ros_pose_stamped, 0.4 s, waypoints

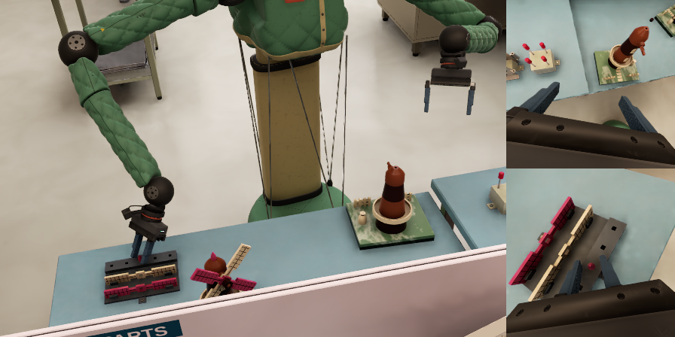R 664 -726 34, 34 -48 -81, -82 -57 0, 33. L 646 261 291, 49 -29 -82, -50 -87 0, 110. Base. Camera 1935 -626 1269, -77 16 -61, 27 96 -8
right_pose: {position: {x: 0.6639, y: -0.7258, z: 0.0341}, orientation: {x: 0.843, y: -0.441, z: 0.273, w: 0.141}}
right_gripper: {position: 0.0334}
left_pose: {position: {x: 0.6459, y: 0.2609, z: 0.2905}, orientation: {x: 0.921, y: -0.247, z: 0.290, w: 0.078}}
left_gripper: {position: 0.1100}
base: {forward: 0.0000, left: 0.0000, turn_left: 0.000}

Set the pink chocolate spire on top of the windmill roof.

right_pose: {position: {x: 0.6635, y: -0.7258, z: 0.0341}, orientation: {x: 0.843, y: -0.441, z: 0.273, w: 0.141}}
right_gripper: {position: 0.0104}
left_pose: {position: {x: 0.6460, y: 0.2609, z: 0.2905}, orientation: {x: 0.921, y: -0.247, z: 0.290, w: 0.079}}
